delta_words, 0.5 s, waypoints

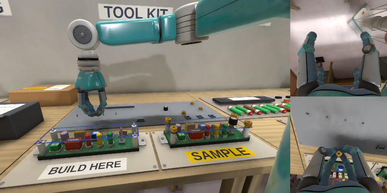R -156 157 350, -1 100 1, 87 1 -48, 10, tips 0 -11 123, 12 0 122, 0 12 122, -11 0 122. L -446 -88 -215, 0 100 0, 70 0 72, 126, tips 0 73 123, 73 0 123, 0 -73 123, -73 0 123. Base. Head -46 17. Camera 1060, 0 29 96, 100 0 0

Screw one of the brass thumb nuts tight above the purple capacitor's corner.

R left 53 up 23 near 71 ccw 21 close 10t500516490i478499486m500479487r522499486 L right 0 B500500500
